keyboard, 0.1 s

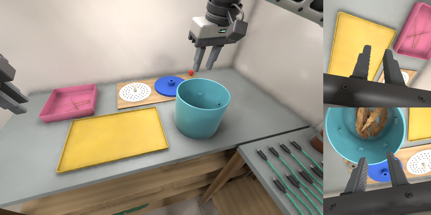R 121 178 368, -5 98 17, -96 0 -29, 32. L -335 208 232, -9 97 22, -36 -24 90, 22. Base. Head -10 43. Camera 1295, 0 69 73, 100 0 0

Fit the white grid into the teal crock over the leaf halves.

B 0 0 2.5
